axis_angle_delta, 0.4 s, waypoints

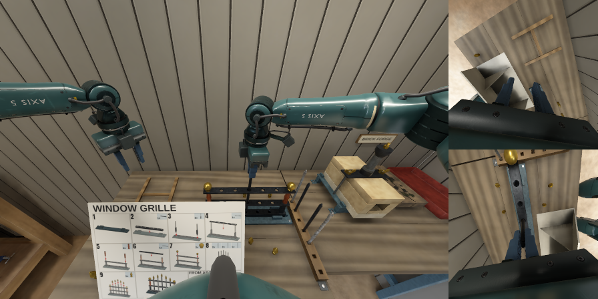R 459 -91 267, 0 -1 -100, -100 -6 0, 9. L 471 286 301, 0 0 -100, 78 -63 0, 38. Base. Camera 116 0 619, 80 0 -60, 0 -100 0

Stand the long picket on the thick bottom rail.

right position: 0.0 -0.1 -4.3; rotation: -0.11 0.96 -0.24 0.1; gripper: 0.0
left position: 0.0 0.0 0.0
base: 0.0 0.0 0.0
